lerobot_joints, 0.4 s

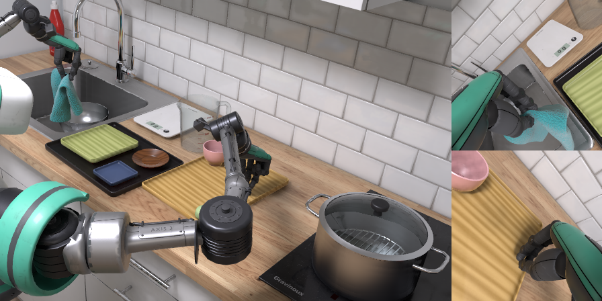R joints 115 64 -93 95 65 -75 45, 617 -359 47, -3 -11 -99, 97 -24 0, 0, tips 15 43 124, 24 52 125, 7 53 125, -9 41 61, -21 40 55. L joints 113 43 -68 69 84 -83 4, 660 247 183, -1 0 -100, -93 38 1, 2, tips 9 -34 124, 23 -49 125, 5 -54 125, -10 -43 56, -22 -42 51. Torso joints 169. Base. Camera -484 -757 779, 81 34 -48, 43 -90 8
{"right_j1.pos": 114.8, "right_j2.pos": 64.1, "right_j3.pos": -93.3, "right_j4.pos": 95.2, "right_j5.pos": 65.4, "right_j6.pos": -75.0, "right_j7.pos": 45.4, "right_grip.pos": 0, "right_thumb_x.pos": 14.7, "right_thumb_y.pos": 43.5, "right_thumb_z.pos": 124.2, "right_index_x.pos": 23.7, "right_index_y.pos": 51.8, "right_index_z.pos": 125.2, "right_middle_x.pos": 6.7, "right_middle_y.pos": 53.2, "right_middle_z.pos": 124.9, "right_ring_x.pos": -9.5, "right_ring_y.pos": 41.2, "right_ring_z.pos": 60.8, "right_little_x.pos": -21.2, "right_little_y.pos": 39.8, "right_little_z.pos": 54.6, "left_j1.pos": 112.6, "left_j2.pos": 43.3, "left_j3.pos": -68.0, "left_j4.pos": 69.2, "left_j5.pos": 83.9, "left_j6.pos": -82.7, "left_j7.pos": 3.7, "left_grip.pos": 3, "left_thumb_x.pos": 9.0, "left_thumb_y.pos": -33.8, "left_thumb_z.pos": 124.5, "left_index_x.pos": 23.5, "left_index_y.pos": -48.9, "left_index_z.pos": 125.3, "left_middle_x.pos": 4.8, "left_middle_y.pos": -53.6, "left_middle_z.pos": 125.5, "left_ring_x.pos": -9.8, "left_ring_y.pos": -42.7, "left_ring_z.pos": 55.8, "left_little_x.pos": -21.8, "left_little_y.pos": -41.5, "left_little_z.pos": 50.9, "t1.pos": 169.4, "forward.pos": 0.0, "left.pos": 0.0, "turn_left.pos": 0.0}

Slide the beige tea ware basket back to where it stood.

{"right_j1.pos": 114.8, "right_j2.pos": 64.1, "right_j3.pos": -93.3, "right_j4.pos": 95.2, "right_j5.pos": 65.4, "right_j6.pos": -75.0, "right_j7.pos": 45.3, "right_grip.pos": 0, "right_thumb_x.pos": 15.2, "right_thumb_y.pos": 47.6, "right_thumb_z.pos": 122.4, "right_index_x.pos": 23.0, "right_index_y.pos": 49.4, "right_index_z.pos": 124.3, "right_middle_x.pos": 6.6, "right_middle_y.pos": 51.9, "right_middle_z.pos": 124.4, "right_ring_x.pos": -9.7, "right_ring_y.pos": 40.5, "right_ring_z.pos": 61.2, "right_little_x.pos": -20.5, "right_little_y.pos": 40.0, "right_little_z.pos": 55.0, "left_j1.pos": 112.6, "left_j2.pos": 43.3, "left_j3.pos": -68.0, "left_j4.pos": 69.2, "left_j5.pos": 83.9, "left_j6.pos": -82.8, "left_j7.pos": 3.7, "left_grip.pos": 0, "left_thumb_x.pos": 17.0, "left_thumb_y.pos": -58.1, "left_thumb_z.pos": 116.2, "left_index_x.pos": 20.5, "left_index_y.pos": -39.5, "left_index_z.pos": 121.0, "left_middle_x.pos": 4.9, "left_middle_y.pos": -41.8, "left_middle_z.pos": 119.5, "left_ring_x.pos": -9.9, "left_ring_y.pos": -42.9, "left_ring_z.pos": 55.5, "left_little_x.pos": -21.4, "left_little_y.pos": -41.3, "left_little_z.pos": 51.5, "t1.pos": 169.4, "forward.pos": 0.0, "left.pos": 0.0, "turn_left.pos": 0.0}
